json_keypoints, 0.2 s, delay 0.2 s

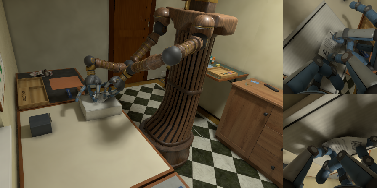R 797 25 853, 3 44 -90, -28 86 41, 0, tips 0 -5 176, -26 0 114, 0 11 180, -140 0 161. L 715 33 873, 65 -15 -74, 74 -5 67, 0, tips 0 4 175, -26 0 113, 0 -10 179, -139 0 161. Base. Camera 1173 1208 1568, -49 -74 -47, -86 51 9
{"right": {"points": [792.9, -28.1, 960.4, 799.8, 16.2, 848.6, 794.2, 33.5, 856.9], "thumb": [0.0, -5.4, 175.7], "index": [-25.7, 0.0, 113.7], "middle": [-0.1, 11.1, 179.6], "ring": [-139.7, -0.1, 160.8]}, "left": {"points": [636.4, 51.5, 961.5, 722.3, 32.6, 879.3, 707.4, 33.5, 866.0], "thumb": [0.0, 4.5, 175.4], "index": [-25.7, 0.0, 113.1], "middle": [0.2, -10.4, 178.5], "ring": [-138.7, 0.0, 161.3]}, "base": [0.0, 0.0, 0.000]}

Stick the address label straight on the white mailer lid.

{"right": {"points": [793.1, -28.2, 957.8, 800.0, 16.1, 846.0, 794.3, 33.4, 854.3], "thumb": [0.0, -2.6, 171.5], "index": [-25.1, 0.0, 114.0], "middle": [-0.1, 10.0, 179.3], "ring": [-139.2, -0.1, 160.5]}, "left": {"points": [636.5, 51.6, 961.3, 722.7, 32.6, 879.3, 707.4, 33.6, 865.6], "thumb": [0.0, -1.4, 171.5], "index": [-25.6, 0.0, 113.1], "middle": [-0.2, 0.7, 172.2], "ring": [-139.7, 0.0, 160.4]}, "base": [0.0, -0.1, 0.000]}
